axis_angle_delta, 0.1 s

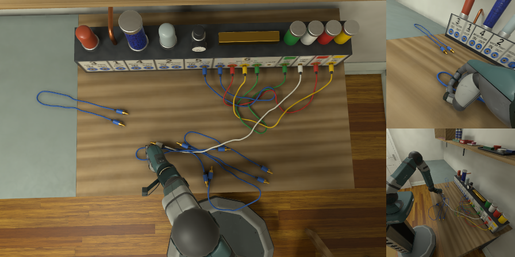R 393 394 0, -11 33 -94, 92 39 3, 0, tips 18 38 106, 19 52 108, 7 44 66. Base. Camera 366 235 1276, 13 2 -99, 19 -98 1

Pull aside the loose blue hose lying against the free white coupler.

position: -0.7 1.8 0.9; rotation: -0.01 -0.01 1.00 2.1; gripper: 0.0; thumb: 0.0 0.3 -0.2; index: 0.1 -0.4 -0.3; middle: 0.0 0.0 -0.1
base: 0.0 0.0 0.0
